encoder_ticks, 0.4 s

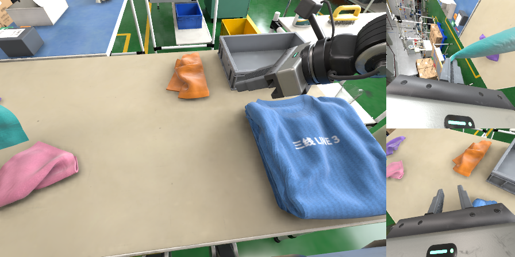R joints 86 77 -87 134 -104 40 17, 421 -156 190, 53 57 -63, 73 -69 -1, 34. L joints 30 118 23 105 -91 90 -53, 336 475 550, 74 46 -50, -48 -16 -86, 4. Torso joints 372. Base. Head -6 53. Camera 114 -7 437, 60 -6 -79, -10 -100 0
3026,2919,1061,3574,865,2504,2243,34,2391,3393,2306,3245,1007,3074,1450,4,372,0,0,2048,1983,2647

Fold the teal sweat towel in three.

3026,2919,1061,3574,866,2503,2242,34,2306,3454,2384,3267,1079,2975,1517,6,372,0,0,2048,1982,2646
